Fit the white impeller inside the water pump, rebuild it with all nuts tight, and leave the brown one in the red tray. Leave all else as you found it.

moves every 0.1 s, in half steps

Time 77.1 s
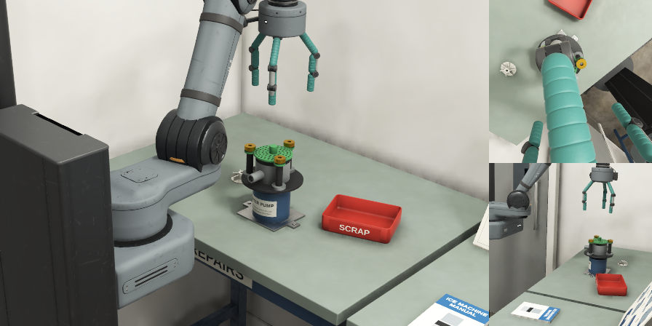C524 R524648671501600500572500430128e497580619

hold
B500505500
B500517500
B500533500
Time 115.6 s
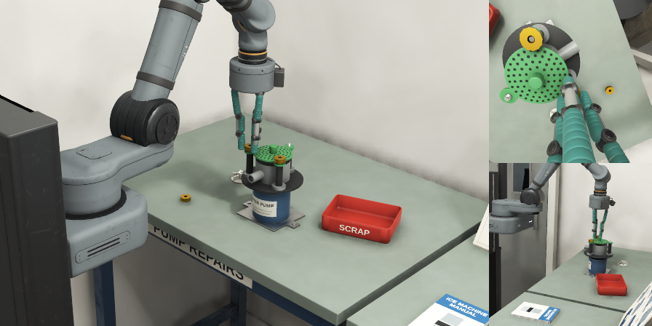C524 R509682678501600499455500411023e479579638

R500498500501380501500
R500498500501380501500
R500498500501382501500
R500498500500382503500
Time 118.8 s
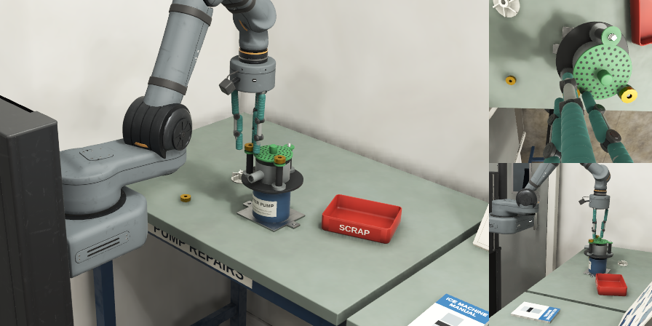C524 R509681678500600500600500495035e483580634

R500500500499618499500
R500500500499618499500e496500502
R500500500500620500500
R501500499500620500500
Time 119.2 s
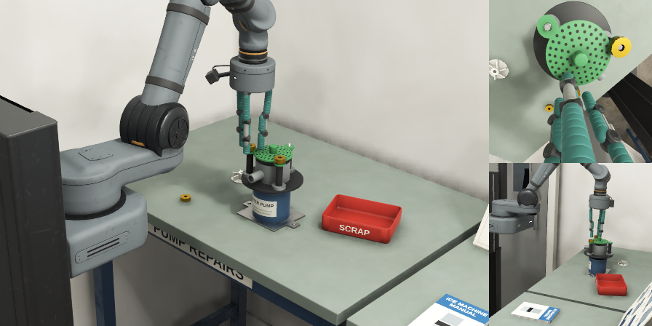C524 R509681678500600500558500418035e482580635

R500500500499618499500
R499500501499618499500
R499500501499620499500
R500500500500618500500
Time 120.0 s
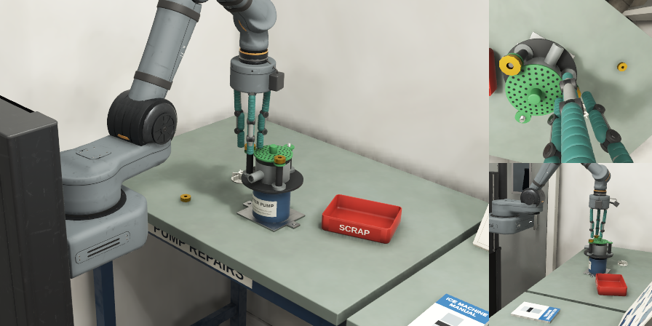C524 R509681678500600500408500462035e477579638

R500500500499618499500
R500500500499610499482
R500500500500568500500
R500500500500514500500
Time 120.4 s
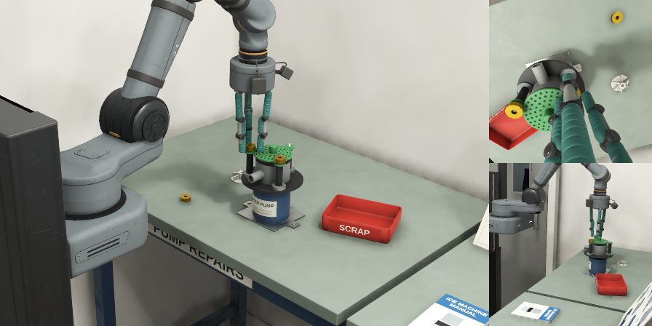C524 R509681678500600500406500534030e475579640

R500500500500452500500
R500500500500404500500
R500500500500384500500
R500500500500382500500
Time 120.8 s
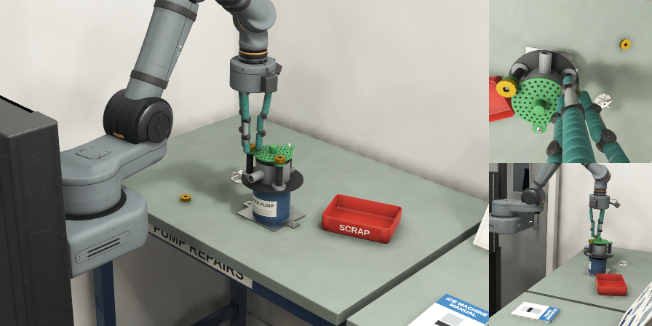C524 R509681678500600500402500478024e477579639

R500500500501380501490
R500500500501380501500
R500500500501380501500
R500500500501380501500
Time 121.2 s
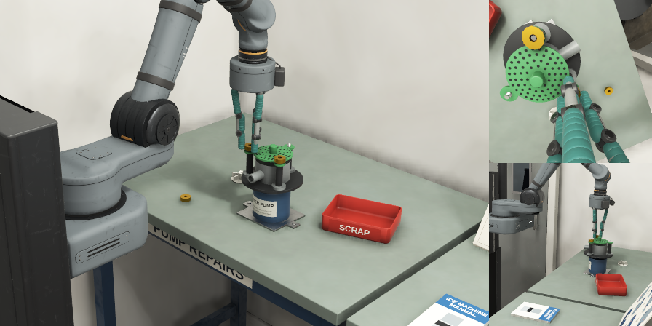C524 R509681678501600499457500410023e479579637

R500500500501380501500
R499500499501382501500
R499500499501382501500
R499500499500380503500
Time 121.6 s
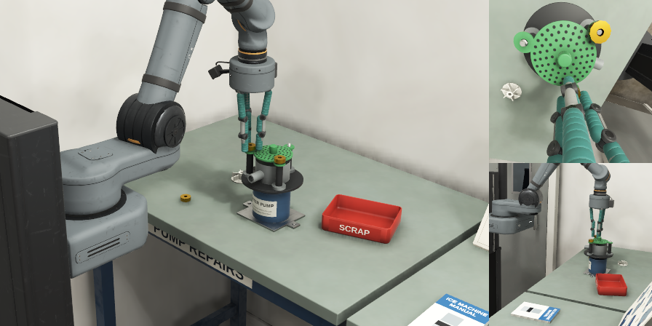C524 R509681678501600500544500410023e480579635

R499500499500382503500
R499500499500382503500
R500500497500380503500
R500500497499380501500
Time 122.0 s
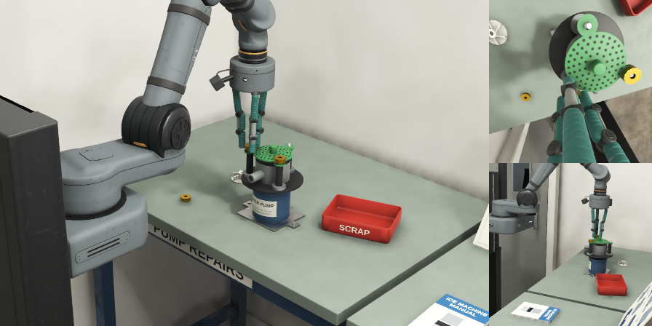C524 R509681679500600500598500479023e482580634

R500500497500382500500
R500500497500382500500
R500500497500382500500
R500500497500382500500
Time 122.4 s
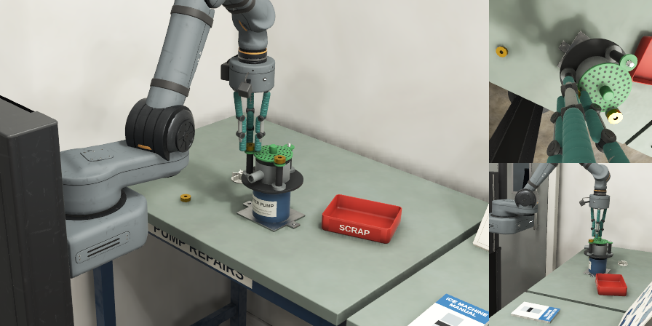C524 R509681679501600500578500563023e484580633

R500500497501380501500
R501500499501382501500
R501500499500382500500
R501500499500388500500
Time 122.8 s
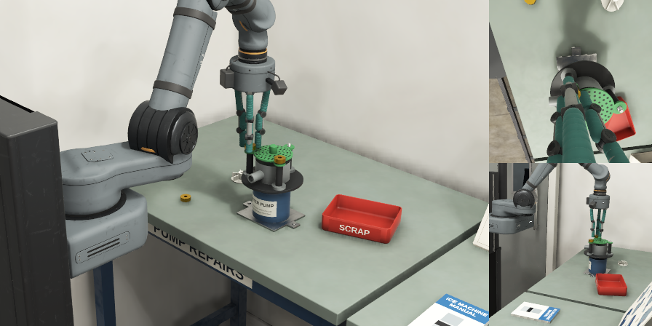C524 R509681678500600500499500600023e485581632

R501500499500432500500
R501500499500474500500
hold
hold
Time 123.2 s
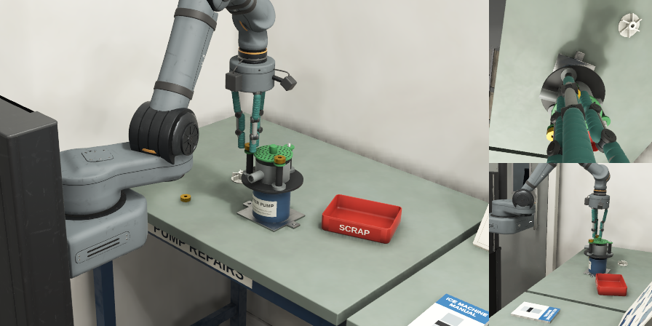C524 R509681678500600500468500595023e485581631

R501500499500502500511
R501500499500510500500
R500500500500550500500
R499500501500594500500
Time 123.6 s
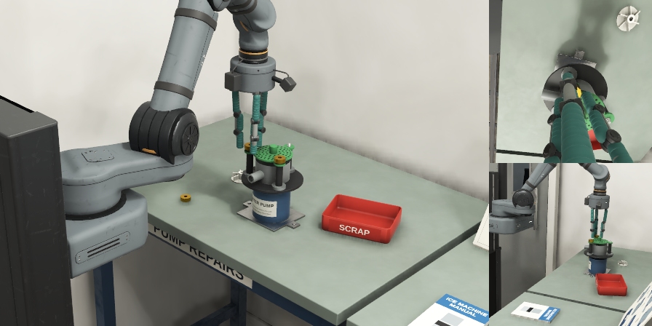C524 R509681678500600500484500599034e485581631

R499500501500614500500
R500500500500620500500
R500500500499620499500
R500500500497620500500
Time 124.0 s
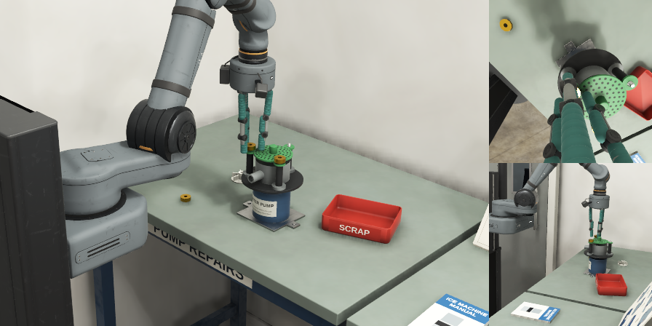C524 R509681678500600500566500575035e484580633

R500500500500618500500
R501500501500618500500
R500498500500618500500
R500500500499618499500
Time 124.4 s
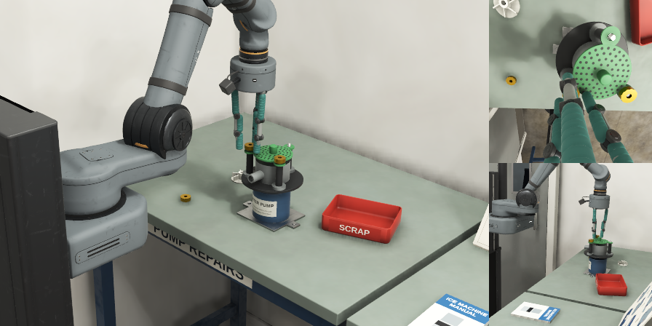C524 R509681678500600500600500495035e483580634

R500500500499618499500e497498503
R499500501500620500500
R501500499500618500500
R500500500500618500500
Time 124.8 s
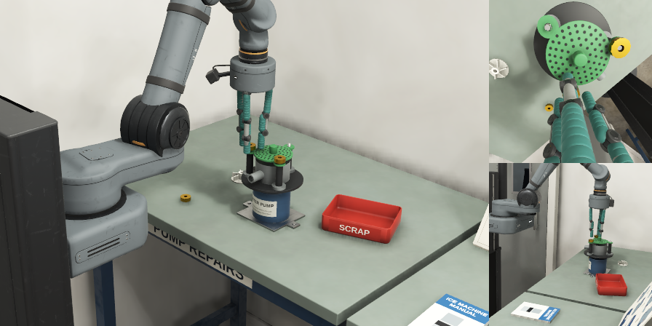C524 R509681678500600500559500419035e482579635

R499500501499620499500
R499500501499620499500
R500500500500620500500
R500500500500618500500
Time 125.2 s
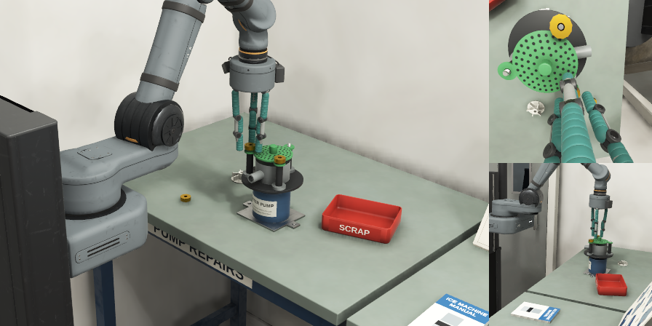C524 R509681678500600500472500404035e480579636

R500500500499618499500
R500500500499618499500
R500500500499618499500
R500500500499618499500
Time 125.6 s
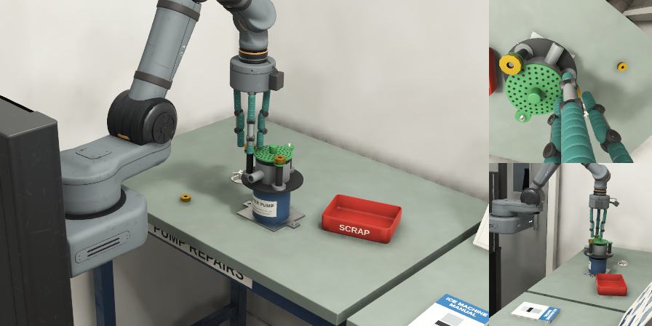C524 R509681678500600500408500462035e477579638

R500500500500618500500
R500500500500612500482
R500500500499568499500
R500500500499514499500
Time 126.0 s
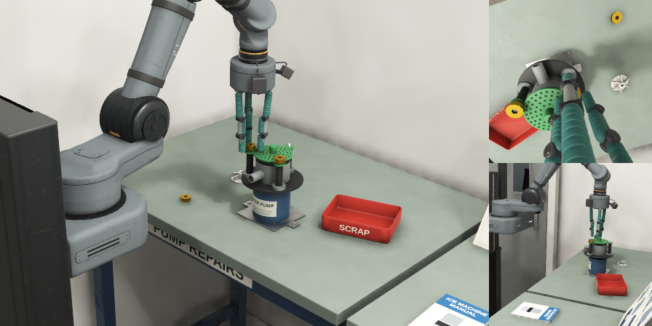C524 R509681678500600500406500534030e475579640

R500500500500454500500
R500500500500404500500
R500500500500384500500
R500500500501382501500
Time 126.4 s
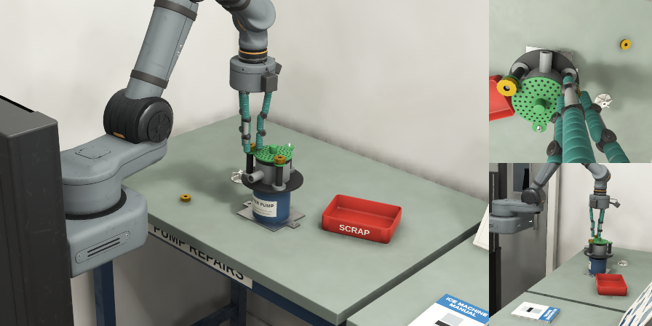C524 R509681678501600500403500477024e477579639

R500500500501382501490
R499500499501380501500
R499500499501380501500
R499500499501380501500
